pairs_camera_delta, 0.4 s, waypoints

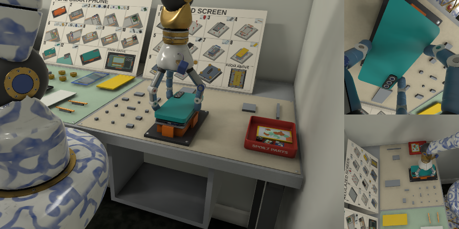R 3 -32 687, -3 90 43, -94 -17 29, 92, tips 0 -63 146, 41 26 146, -44 25 147. Base. Camera 324, 3 -91 -42

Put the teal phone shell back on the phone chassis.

position x=+0 y=+5 z=+3 rotation rx=-0.5 ry=-0.8 rz=-0.4 grip=-15 thumb thumb_x=+1 thumb_y=+18 thumb_z=+0 index index_x=-9 index_y=-15 index_z=-2 middle middle_x=+2 middle_y=-7 middle_z=-1 | base forward=+0 left=+0 turn_left=+0.0
